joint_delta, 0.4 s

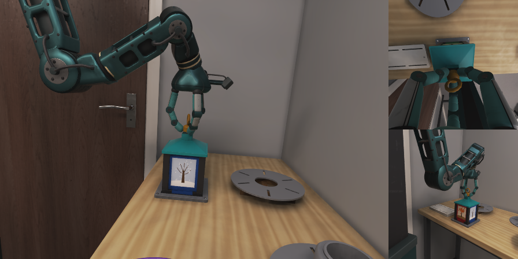R joints 18 10 114 32 -97 136, 449 -62 172, -1 0 -100, -80 -60 0, 20, tips 0 -18 152, 16 9 152, -16 9 151. Torso joints 833. Base. Camera 302 -603 275, 29 94 -19, 96 -28 7

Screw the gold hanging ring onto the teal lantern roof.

R456466545335598735502t500499500i501500500m499500500 B500500500
